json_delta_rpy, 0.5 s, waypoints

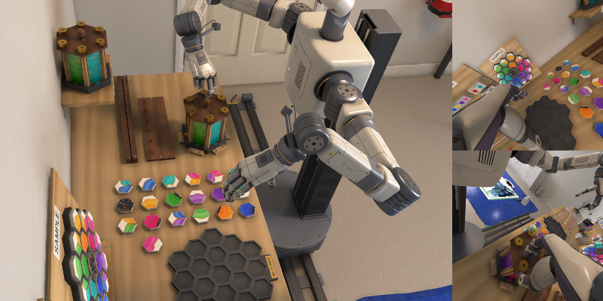R 439 -26 175, 0 0 -100, -38 93 0, 34, tips 15 22 124, 24 71 125, 6 72 125, -10 40 66, -21 39 60. L 429 498 308, 0 0 -100, -100 0 0, 96, tips 15 12 123, 21 -106 124, 4 -106 125, -13 -107 122, -28 -104 102. Base. Camera 723 1140 1197, -22 -64 -74, -97 21 11

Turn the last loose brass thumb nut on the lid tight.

{"right": {"position": {"x": -0.2, "y": 0.7, "z": -9.8}, "rotation": {"roll": 0.1, "pitch": 0.2, "yaw": 56.2}, "grip": 0.22, "thumb": {"thumb_x": 0.1, "thumb_y": 6.0, "thumb_z": 0.0}, "index": {"index_x": 0.0, "index_y": -7.2, "index_z": 0.0}, "middle": {"middle_x": 0.0, "middle_y": -9.1, "middle_z": 0.0}, "ring": {"ring_x": 0.0, "ring_y": 0.1, "ring_z": 0.0}, "little": {"little_x": 0.3, "little_y": 0.1, "little_z": -0.5}}, "left": {"position": {"x": -0.3, "y": 0.6, "z": -0.1}, "rotation": {"roll": -0.1, "pitch": 0.0, "yaw": 0.0}}, "base": {"forward": 0.0, "left": 0.1, "turn_left": 0.0}}
